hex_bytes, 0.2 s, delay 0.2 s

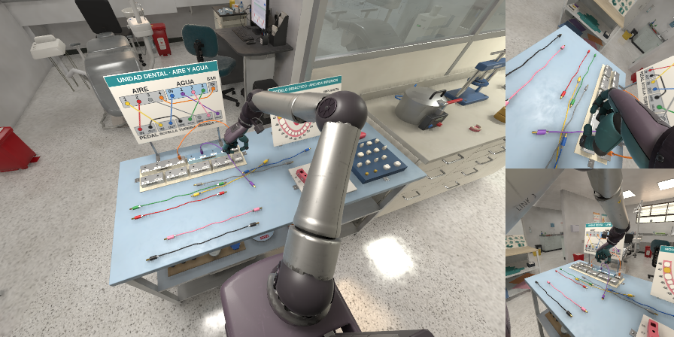R -64 608 593, 11 99 2, -96 11 -25, 13, tips 17 28 106, 18 67 107, 6 44 74, -9 40 66, -21 39 60. Base. Camera 1607, 0 77 64, 100 0 0

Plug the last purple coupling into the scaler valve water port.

7E17D79BA83797E64CDEC800800800800800800800800800800800800800800800800800800
